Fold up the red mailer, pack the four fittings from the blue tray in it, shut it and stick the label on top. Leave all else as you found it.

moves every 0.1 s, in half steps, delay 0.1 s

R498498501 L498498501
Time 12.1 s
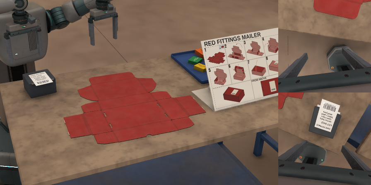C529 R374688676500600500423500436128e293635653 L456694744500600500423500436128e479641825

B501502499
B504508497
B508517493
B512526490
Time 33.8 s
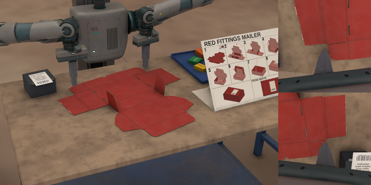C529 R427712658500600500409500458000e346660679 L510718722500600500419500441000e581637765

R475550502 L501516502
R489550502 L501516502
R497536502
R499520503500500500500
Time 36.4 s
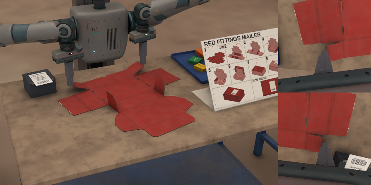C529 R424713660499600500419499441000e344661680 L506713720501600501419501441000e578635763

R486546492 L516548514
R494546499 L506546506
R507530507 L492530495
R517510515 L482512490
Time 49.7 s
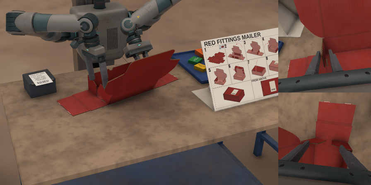C529 R459701644513599494443512581106e371645676 L516709671540574446420500440030e553623749

R491518515501498502488 L467430552500500500487e481452538
R490520518505496504500 L480414588510500508500e512446571
R489520519509496506489 L520428613525498517483e564466597
R490522518514496510500 L570460624539498527500e621508612
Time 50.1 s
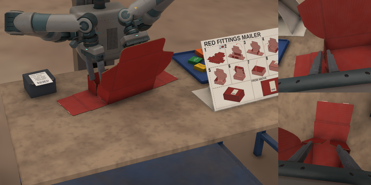C529 R457702646512599495442511581081e369645676 L512699681539576448420500440005e552617755

R494522516517496513491 L602488627546500535495e645542616
R494524513515496512500 L615524617541500531500e644566607
R497520507510498508488 L615556602531500523500e628576594
R498522504 L605590580e605582571
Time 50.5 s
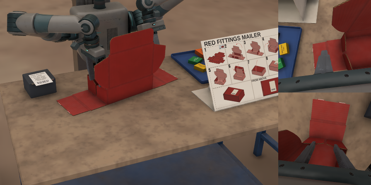C529 R456703648506600503440501580059e372645675 L528698701524591467420500440000e573620774

R500516500501500502494 L590608559e585580552
L562608538e559570526
R498516501503500501507 L535594521e537554502
L513564509e517532489
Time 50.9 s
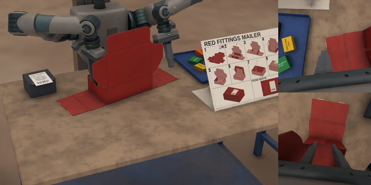C529 R456704648505600503440501580054e373645675 L542715711521594472420500440000e589633785

hold
hold
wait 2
R499520503501500502500 L500504500501500502500
hold
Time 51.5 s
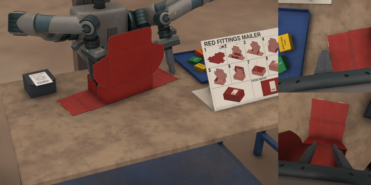C529 R456703648506600504440500580059e373645675 L543721711522594472420500440000e591637784

R500520504
R500520504501498502503
hold
R499518503503496501507
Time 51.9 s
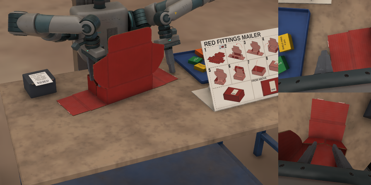C529 R456703648506600503440501580059e373645675 L543721711521594472420500440000e591638784

R499518503503498501500
R498522504503498501503
hold
hold
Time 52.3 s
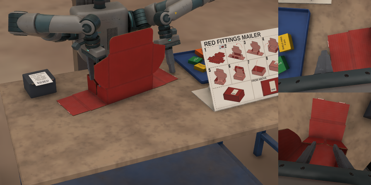C529 R456703648506600504439501579064e373645675 L543721711521594472420500440000e591638784

hold
L492502495
L485502491
L480502487
L479500485
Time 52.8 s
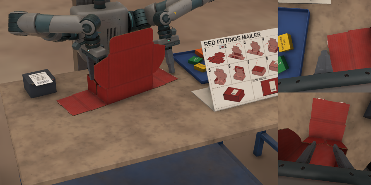C529 R457703648506600504439501579064e373645675 L543721711521594473420500440000e591637783

L483490487
L487480491
L489466490
R497522502 L486456490
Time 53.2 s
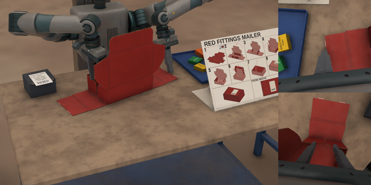C529 R457703649506600504439501579064e373645675 L541719710522594473420501439000e589636781

L481450486
L478450483
L473454479e477472493
L469456477
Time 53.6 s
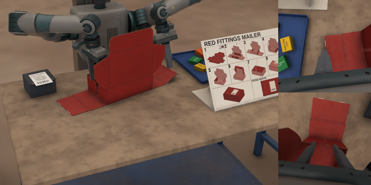C529 R457703649506600504439501579064e373645675 L539712708522594473420501440000e587633781

L462460474
L465466475
L493482497
L527502521
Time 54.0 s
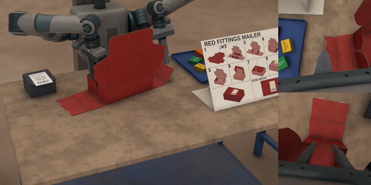C529 R457703649506600504439501579064e373645675 L535705705522594473420501440000e582628779

L550534537496502505500
L550560537494500506500
L532580525495500508500e547556529
L512578511496500505500
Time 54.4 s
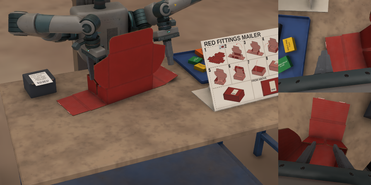C529 R457703648506600504439501579064e373645675 L542711710519594471420498440000e589633786

L492556498496500505500
L481528489496500505500
L479492485492500510500
L479468485487500517500
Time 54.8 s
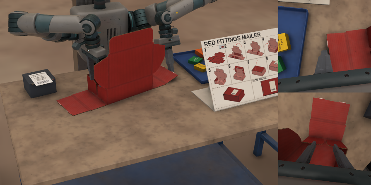C529 R457703648506600504439501579064e373645675 L541720710516594469420494440000e593639786

L479452485482500523500
L474452481479500527500
L464456473478500528500
L454464465477500531500
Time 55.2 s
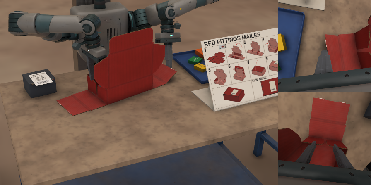C529 R457703648506600504439501579064e373645675 L538713707504591460422477441000e596641792

L443480458478500528500e510518501
L442496457482500523500
L452520466487500517500
L471536481
